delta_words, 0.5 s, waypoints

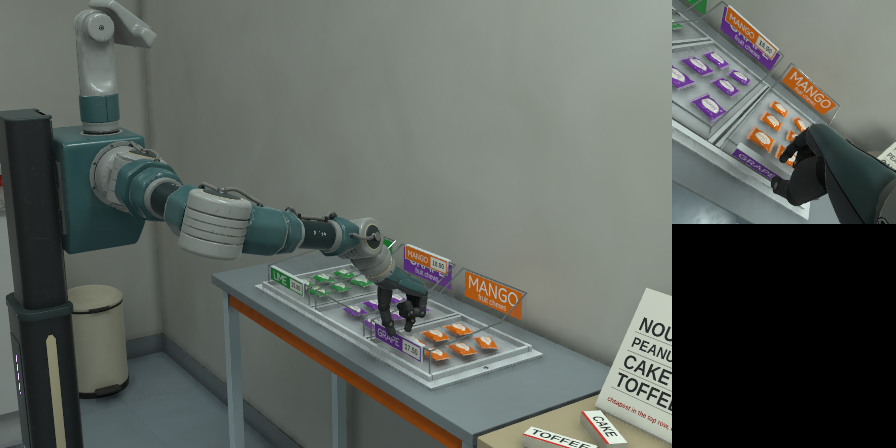R 112 643 1624, 0 100 0, 84 0 54, 11, tips 15 28 124, 15 66 126, 6 44 74, -10 40 66, -21 39 59. Base. Camera 713, 0 26 97, 100 1 0

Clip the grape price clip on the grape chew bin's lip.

R down 15 close 11t500509500i501487500m500500500r500500500l500500500 B500500500
